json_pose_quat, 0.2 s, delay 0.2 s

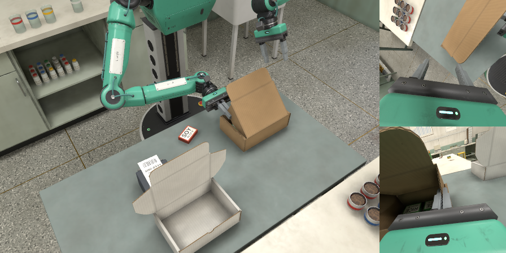R 604 -112 110, 99 -2 -10, -3 -100 -5, 2. L 587 109 272, 50 -3 -87, -81 -36 -46, 70. Base. Camera 1301 -702 1048, -58 34 -74, 54 84 -5
{"right": {"position": [0.604, -0.112, 0.110], "rotation": [0.009, -0.741, 0.028, -0.671], "gripper": 0.002}, "left": {"position": [0.587, 0.109, 0.272], "rotation": [0.136, -0.794, 0.550, -0.220], "gripper": 0.070}, "base": [0.000, 0.000, 0.000]}

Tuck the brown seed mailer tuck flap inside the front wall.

{"right": {"position": [0.604, -0.112, 0.109], "rotation": [0.010, -0.743, 0.029, -0.668], "gripper": 0.004}, "left": {"position": [0.608, 0.045, 0.257], "rotation": [0.136, -0.719, 0.664, -0.153]}}
